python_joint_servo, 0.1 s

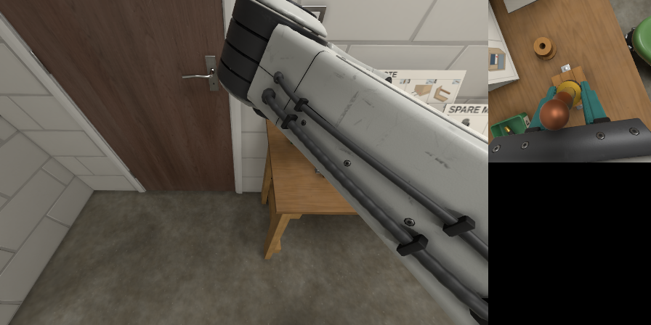R joints -13 98 111 103 66 50 50, 754 -316 130, -25 -32 -91, -80 60 0, 35. Torso joints 435. Base. Head -25 50. Camera 513 163 552, 58 -27 -77, -42 -91 0
arm.servo_j([-0.227, 1.719, 1.938, 1.795, 1.158, 0.881, 0.871])
arm.gripper.move(0.035)
torso.move(0.435)
base.move(0.000, 0.000, 0.000)
head.move(-0.429, 0.874)

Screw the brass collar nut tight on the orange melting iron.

arm.servo_j([-0.158, 1.641, 1.856, 1.632, 1.097, 1.144, 1.331])
arm.gripper.move(0.020)
base.move(0.000, 0.000, 0.001)
head.move(-0.431, 0.874)
